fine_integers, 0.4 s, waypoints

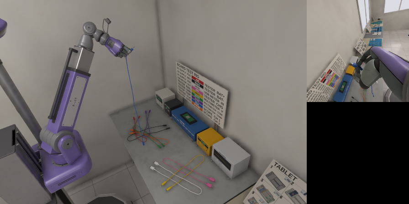R 556 48 738, 75 3 -66, -5 -99 -11, 0, tips 18 38 104, 19 57 104, 7 33 70, -8 29 64, -17 31 56. Base. Camera 167 -891 1098, 37 73 -57, 85 -52 -12
55573,4802,73814,-27918,1405,-12501,0,1794,3813,10447,1894,5696,10435,692,3253,6963,-768,2889,6419,-1667,3105,5639,0,0,0

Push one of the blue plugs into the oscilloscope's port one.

55568,4807,73822,-27916,1406,-12498,6,2093,5931,8242,2243,4041,9422,690,3267,6946,-795,2918,6257,-1663,3116,5761,-1,3,-1
